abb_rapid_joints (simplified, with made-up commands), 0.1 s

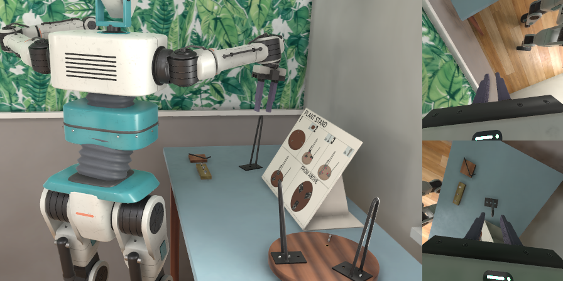R joints 101 42 -105 53 -73 93 -36, 564 -373 241, -10 9 -99, 72 -68 -14, 45. L joints 100 62 -88 104 97 -99 145, 440 320 280, 0 0 -100, -98 -20 0, 18. Torso joints 395. Base. Camera -1263 -766 666, 91 30 -29, 32 -95 3
T_ROB_R: MoveAbsJ [100.8,41.6,-105.0,53.4,-72.7,93.3,-36.2], v10, fine, tool0;
T_ROB_R: g_MoveTo 44.6;
T_ROB_L: MoveAbsJ [100.0,62.2,-88.1,104.2,97.3,-99.3,144.5], v10, fine, tool0;
T_ROB_L: g_MoveTo 18.2;
Set_torso [395.1];
Set_base [0.0,0.0,0.0];

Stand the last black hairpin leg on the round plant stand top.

T_ROB_R: MoveAbsJ [100.0,41.9,-105.0,54.2,-72.8,92.3,-35.9], v40, fine, tool0;
Set_base [-0.2,0.1,0.0];
